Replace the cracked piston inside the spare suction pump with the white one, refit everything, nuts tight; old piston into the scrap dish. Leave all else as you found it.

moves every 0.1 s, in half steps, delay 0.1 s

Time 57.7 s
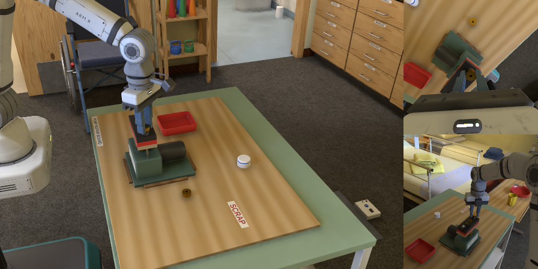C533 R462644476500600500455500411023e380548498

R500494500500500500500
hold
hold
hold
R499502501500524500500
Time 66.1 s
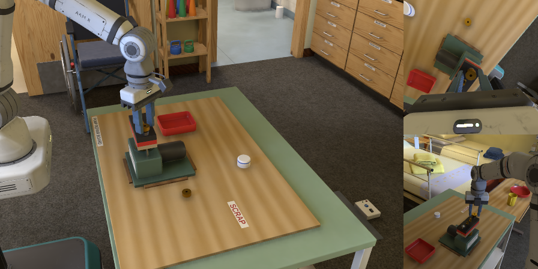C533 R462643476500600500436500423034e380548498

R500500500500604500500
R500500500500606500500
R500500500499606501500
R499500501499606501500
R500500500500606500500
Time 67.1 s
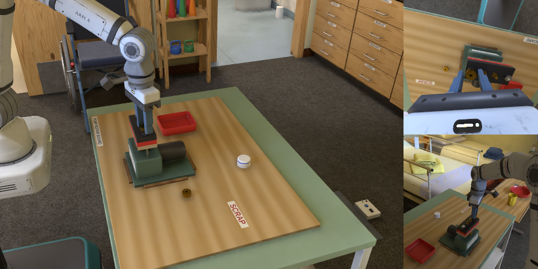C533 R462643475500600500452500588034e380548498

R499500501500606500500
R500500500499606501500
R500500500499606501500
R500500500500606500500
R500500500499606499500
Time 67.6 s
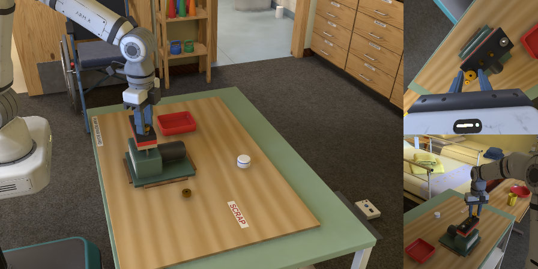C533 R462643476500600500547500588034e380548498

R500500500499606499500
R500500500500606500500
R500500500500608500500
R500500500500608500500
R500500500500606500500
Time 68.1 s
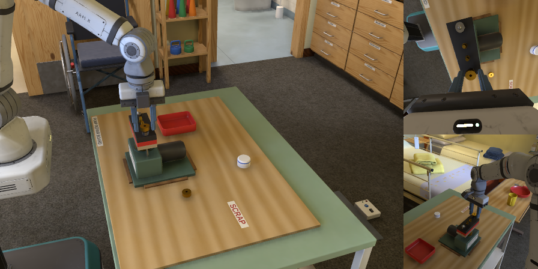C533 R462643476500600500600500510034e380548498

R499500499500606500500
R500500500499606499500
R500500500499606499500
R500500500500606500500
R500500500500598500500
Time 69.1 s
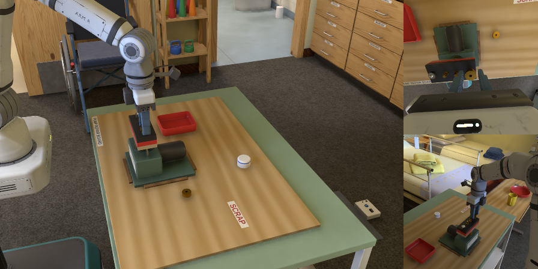C533 R462643476500600500530500405034e380548498

hold
hold
hold
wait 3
R500500500500456500500
R500500500500412500500
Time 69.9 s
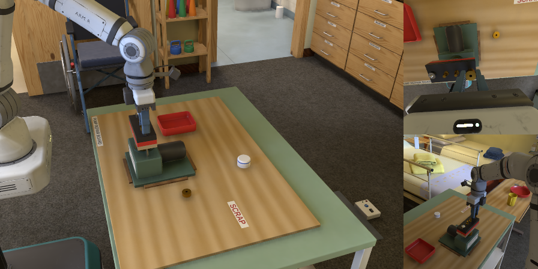C533 R462643476500600500531500405023e380548498

R500498500500396500500
R500498500500396500500
R500498500500394500500
R500498500500394500500
R500498500500394500500
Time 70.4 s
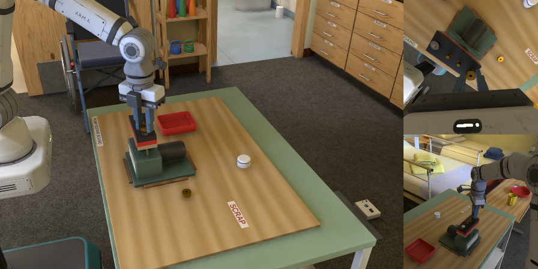C533 R462643476500600500593500464023e380548498

R500498500501394501500
R500498500501392501500
R500498500501394501500
R500498500500394500500
R500498500500394500500
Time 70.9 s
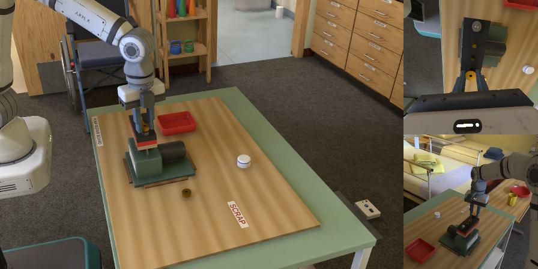C533 R462643476500600500581500558023e380548498

R500498500501394501500
R500496500501394501500
R500496500500394500500
R500496500500394500500
R500496500500392500500
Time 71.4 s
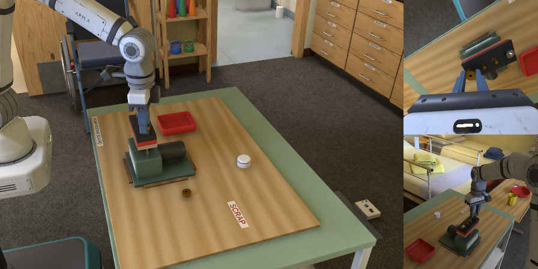C533 R462643476500600500497500600023e380548498

R500496500500392500500
R500496500501394501500
R500496500500394500500
R500496500500394500500
R500496500501394501500
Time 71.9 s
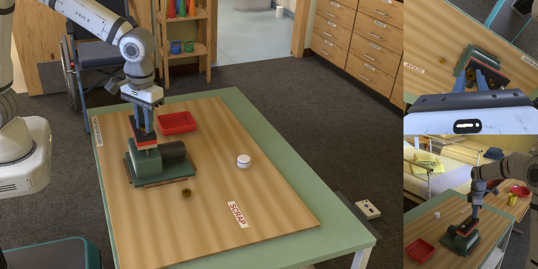C533 R462643476500600500415500553023e380548498

R500496500500394500500
R500496500500394500500
R500494500501394501500
R500494500500394500500
R500494500500394500500
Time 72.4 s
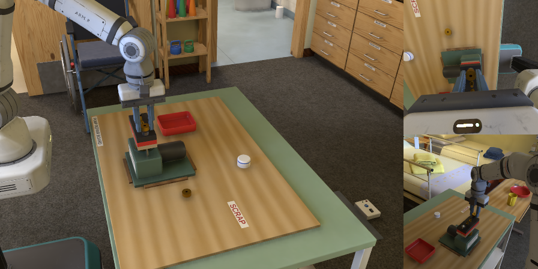C533 R462643476500600500409500459023e380548498

R500494500500400500500
R500494500500436500500
hold
hold
hold
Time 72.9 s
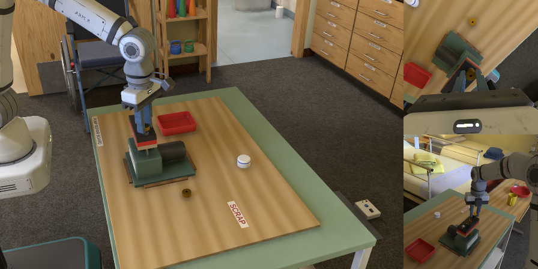C533 R462643476500600500454500411023e380548498

R500494500500500500511
hold
hold
R499500499
R499502499501524501500
R500502500500566500500
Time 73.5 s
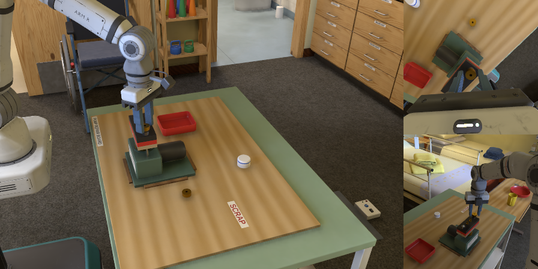C533 R462642475500600500454500411034e380548498

R500500500500594500500
R499500501500604500500
R500500500499606501500
R500500500499606501500
R500500500500606500500
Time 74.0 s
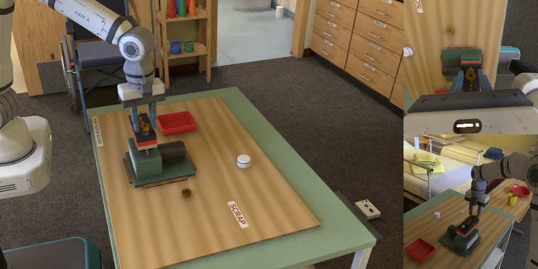C533 R462643475500600500404500471034e380548498

R499500499500606500500
R500500500500606500500
R500500500500606500500
R499500501500606500500
R499500501499606501500
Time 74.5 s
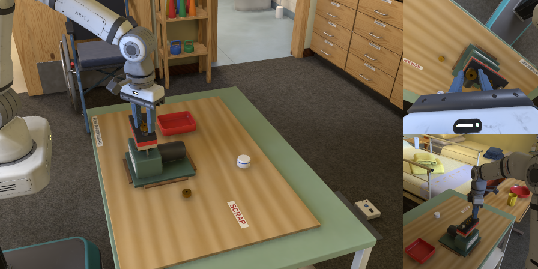C533 R462643475500600500422500563034e380548498

R500500500499606501500
R501500499499606499500
R500500500499606499500
R499500501500606500500
R500500500500606500500
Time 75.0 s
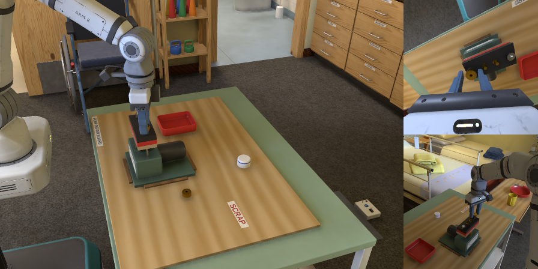C533 R462643475500600500509500600034e380548498

R501500499500608500500
R500500500500606500500
R500500500500606500500
R500500500500606500500
R500500500500606500500
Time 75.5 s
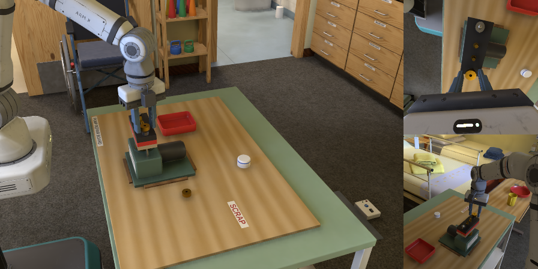C533 R462643476500600500588500547034e380548498

R500500500499606499500
R499500501499606499500
R499500501500606500500
R500500500500606500500
R501500499500606500500
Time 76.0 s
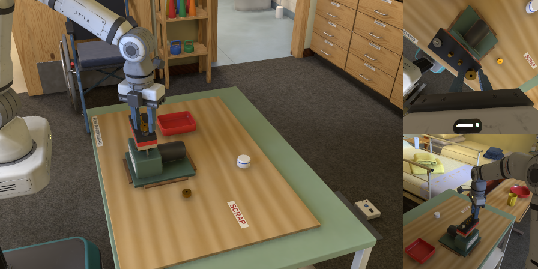C533 R462643476500600500588500453034e380548498

R500500500500606500500
R500500500500584500500
R500500500500542500500
hold
hold
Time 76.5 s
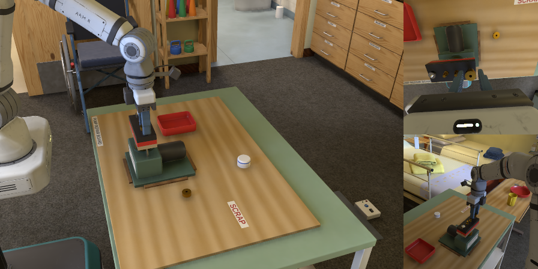C533 R462643476500600500531500405034e380548498

R500500500500498500466
hold
hold
hold
hold
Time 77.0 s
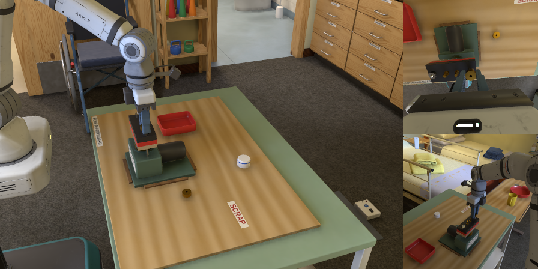C533 R462643476500600500531500405023e380548498

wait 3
R499498499500458500500
R499498499500414500500
R499498499500394500500
R499498499500392500500
R499498499500394500500
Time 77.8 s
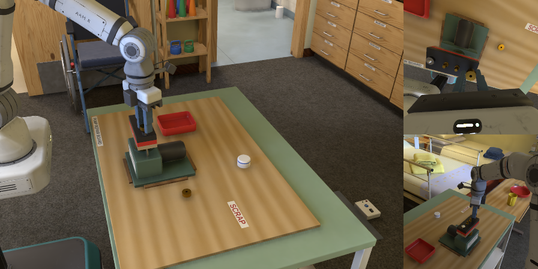C533 R462643476500600500573500431023e380548498

R499498499500394500500
R499498499500392500500
R499498499500392500500
R499496499500394500500
R500496500501394501500
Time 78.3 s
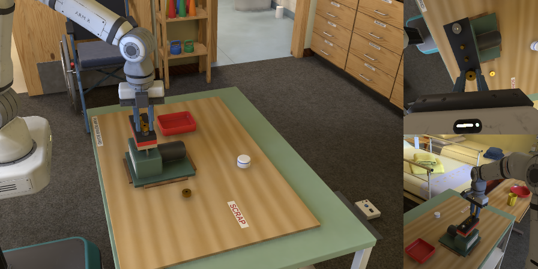C533 R462643476500600500597500523023e380548498

R500496500501394501500
R501496499500394500500
R501496499500394500500
R501496499501394501500
R501496499501394501500
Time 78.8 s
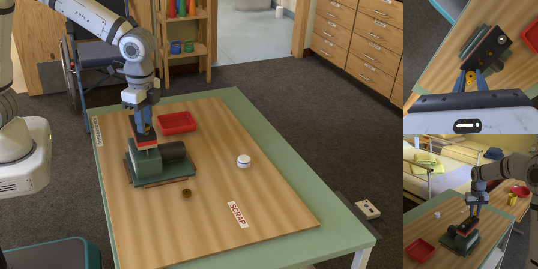C533 R462643476500600500535500594023e380548498

R501496499500394500500
R501496499500394500500
R500496500500394500500
R500496500500394500500
R500496500501394501500
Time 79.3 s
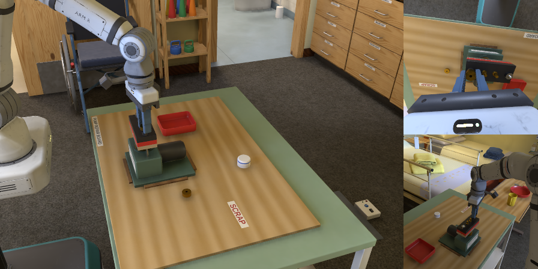C533 R462643476500600500442500582023e380548498

R500494500501392501500
R500494500501392501500
R500494500501394501500
R500494500501394501500
R500494500501394501500
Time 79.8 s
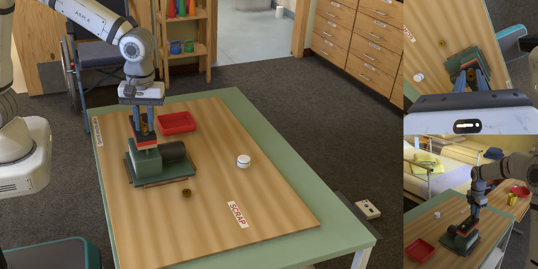C533 R462643476500600500400500497023e380548498

R500500500500394500500
R500500500500394500500
R499500501500402500500
R499500499501438501500
R499500499501476501500
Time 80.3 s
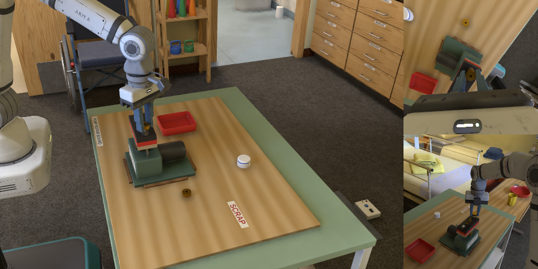C533 R462642476500600500445500416023e380548498

hold
hold
R504470496500504500500
R515446484500510500500
R538454455500526500500
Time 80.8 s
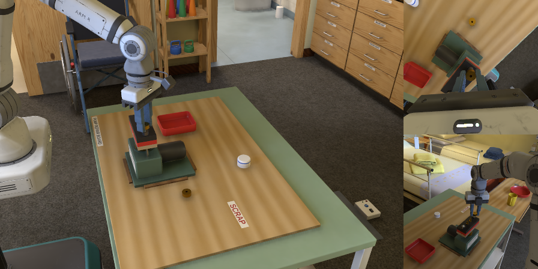C533 R463640475500600500454500411023e380548498

R564482425500544500500
R581498408500554500500
R582500406499556499500
R578498407499556499500
R578502410499554499500
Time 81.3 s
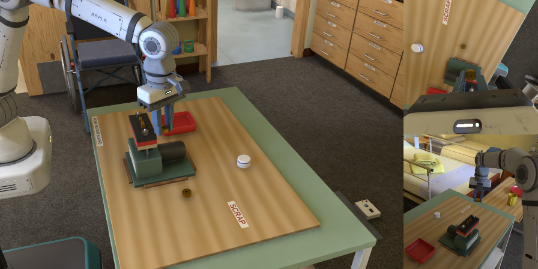C533 R479634456500600501424500435023e395555489

R569522421499546499500
R554544437499536499500
R530566465499522499500
R512582486500510500500
R501586499
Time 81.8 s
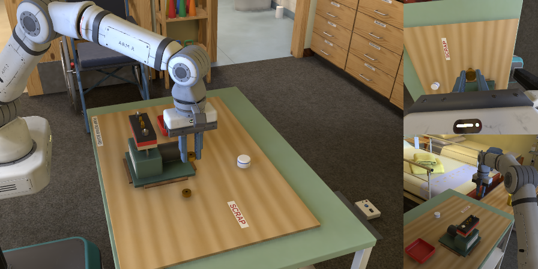C533 R494643438500600500405500468023e411570477

R500588500
R499586501
R499586501
R499586501
R497584500
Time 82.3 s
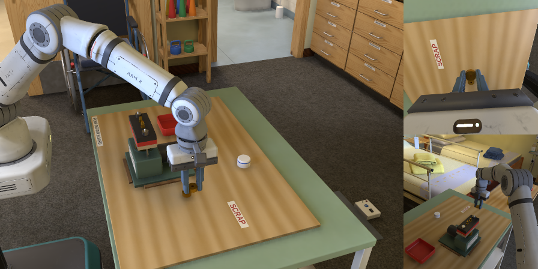C533 R495666437500600500405500469023e416576475

R499568501
R500550500
R500534500
R499524499
R500510500
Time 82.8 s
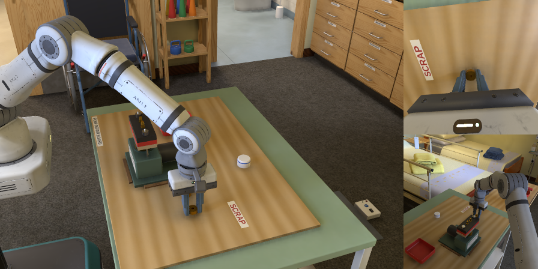C533 R495683437500600500405500469023e420581473

R500504500
hold
hold
R500504500500500500513
hold
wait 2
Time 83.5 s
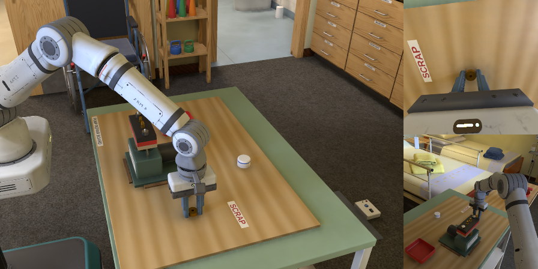C533 R495684437500600500405500469030e421582472

hold
hold
R499484501
R500456500
R500424500
R500406500
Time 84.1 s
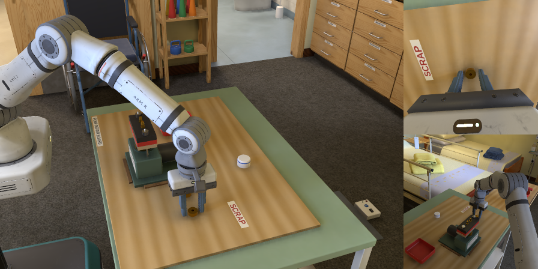C533 R494680437500600500405500469036e419580473

R500400500
R500398500
R501396499
R501396499
R491406511500500500536
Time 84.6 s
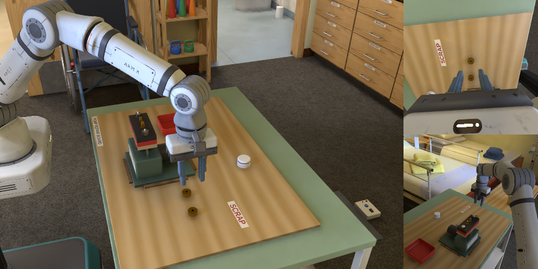C533 R494654438500600500405500469036e413572476

R474416534
R455438563
R436470588
R426492600
R421500604
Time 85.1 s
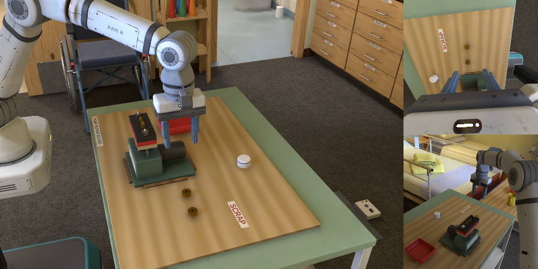C533 R486636450501600500405501469061e401560485

R421500604
R421502604
R424504601
R429512597
R447528572
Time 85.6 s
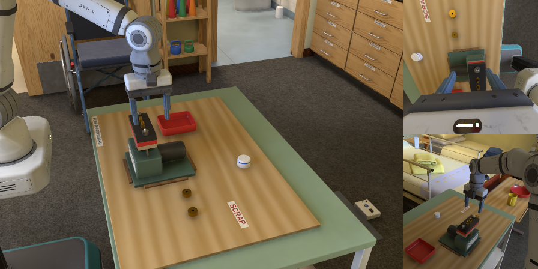C533 R465636478501600500405501469072e380548499

R473550536
R494550508
R501528501
hold
hold
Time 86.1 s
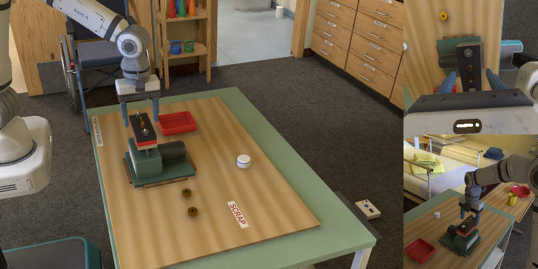C533 R458646487500600500405500469072e376546502

hold
hold
R501512499
R501526499
R500534500
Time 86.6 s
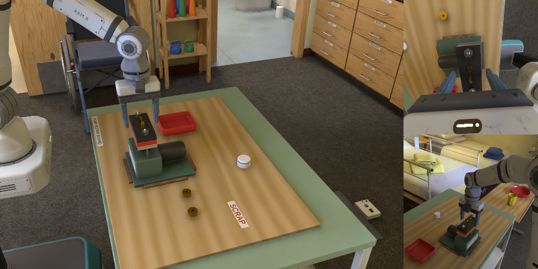C533 R458647487500600500405501469072e376546502

R499534501
R499534501
R500532500
R500520500
hold
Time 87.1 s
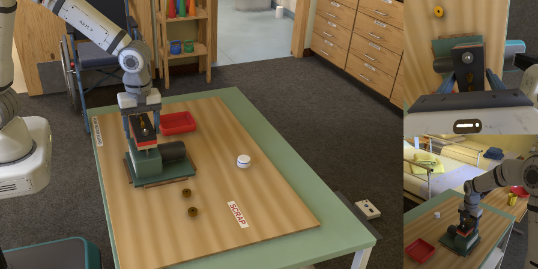C533 R458656488500600500405500469072e381548501

hold
R500498500500500500460
R500498500500500500460
R500500500500500500460
R500500500500500500460
R500500500500500500460
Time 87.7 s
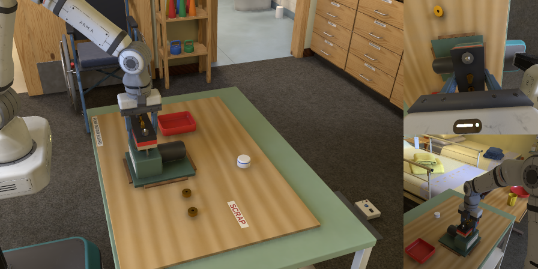C533 R458656488500600500405500469054e381548501

R500500500500500500490
R500500500500500500490
R500500500500500500490
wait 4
R500486500
R500470500
R500450500
R499438499
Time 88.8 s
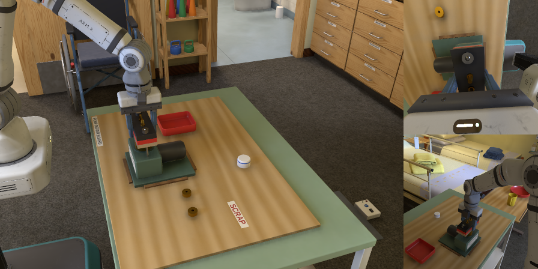C533 R459654488500600500405500469054e380547501

R501436499
R500444500
R500466500
hold
hold
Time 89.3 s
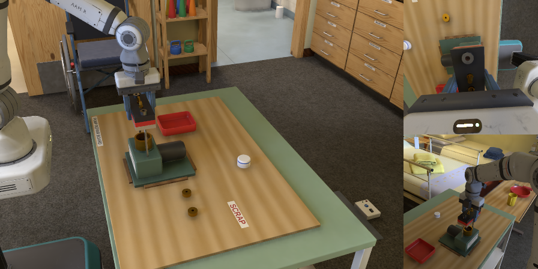C533 R458640487500600500405500469054e374546502

hold
hold
R505474485
R509456465
R514464438
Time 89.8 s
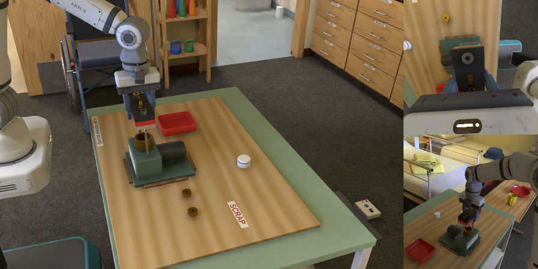C533 R459639486500600500405500469054e374546502

R521484416
R524496405
R523498403
R522496405
R523498406
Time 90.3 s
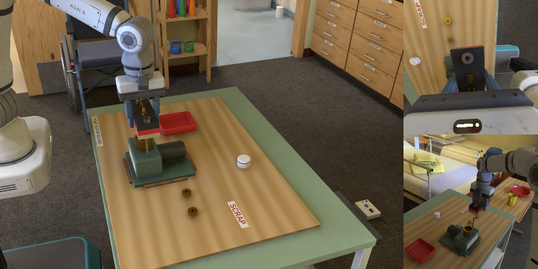C533 R464634465500600501405500469054e380548495

R523516412
R518534424
R511558452
R504576480
R500586497
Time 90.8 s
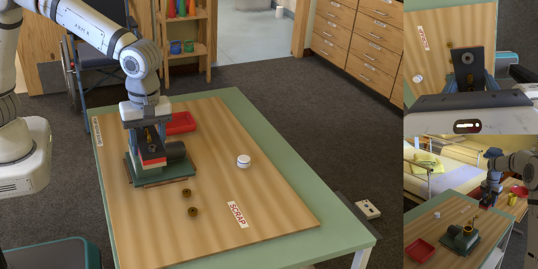C533 R469641444500600501405500469054e390554485

R499586501
R499586501
R499584501
R499584501
R499582501
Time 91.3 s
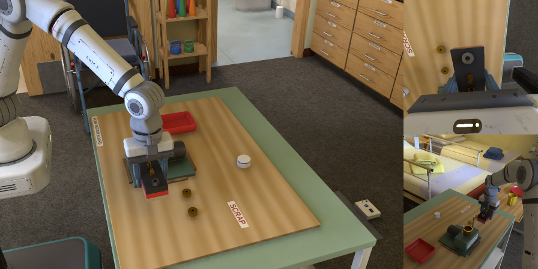C533 R469665443500600500405500469054e398559480

R499568501
R499550501
R499532501
R499522501
R500510500
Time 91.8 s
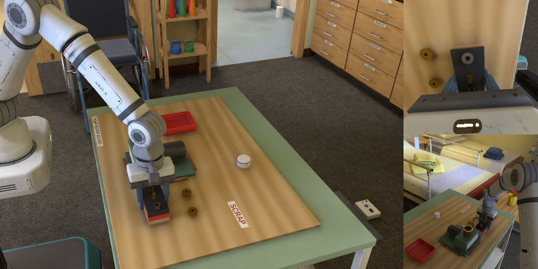C533 R469683444500600500405500469054e405565477

hold
hold
R499504499500500500518
hold
hold
R500500500
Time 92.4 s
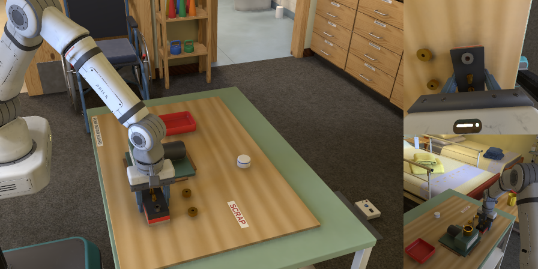C533 R469684443500600500405500469062e406566476

hold
hold
R500484500
R500456500
R500428500
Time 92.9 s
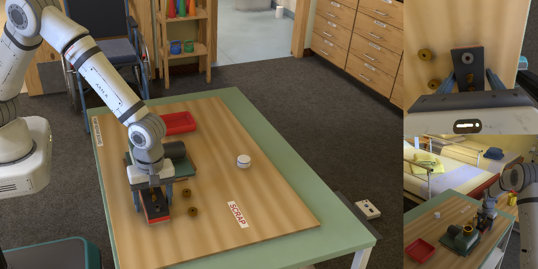C533 R469682443500600500405500469072e405566477

R500410500
R500402500
R500400500
R500400500
R501400499
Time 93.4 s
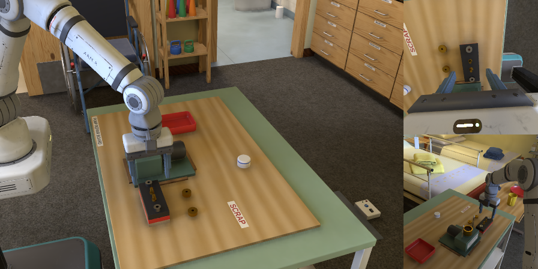C533 R469657444500600500405500469072e396558482

R498404510500500500494
R491412532
R484436566
R475468598
R472492618
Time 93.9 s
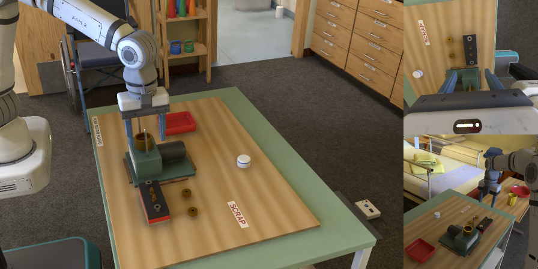C533 R466636453501600500405501469066e386551489

R469500623
R470506619
R472514612
R479536584501500501500
R489564542
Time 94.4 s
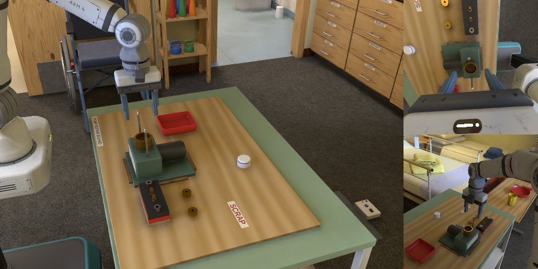C533 R459638484501600500405500469066e374546501

R498580510
R500576500
R497552500
R500524500
hold
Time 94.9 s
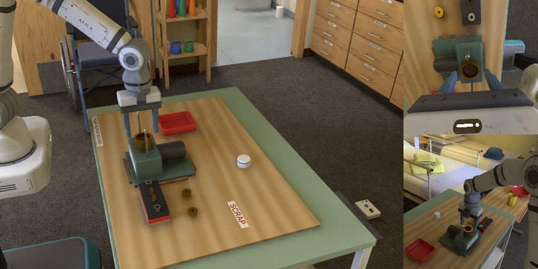C533 R458655487500600500405500469066e380548501

hold
hold
R500514500
R500532500
R500540500
R500536500
